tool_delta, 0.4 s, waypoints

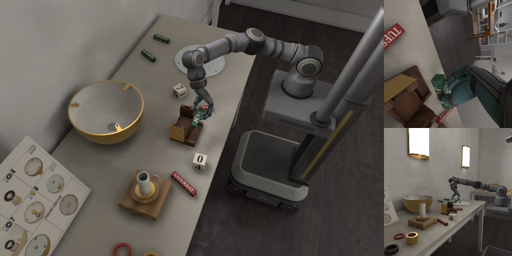R 68 856 726, -36 85 -39, 91 24 -32, 17, tips 13 24 104, 18 54 105, 4 54 105. Base. Camera 1759, 4 79 61, 100 -5 0

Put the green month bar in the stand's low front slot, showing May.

R509504514500500500485t501514496i500493498m500493497 B500499500
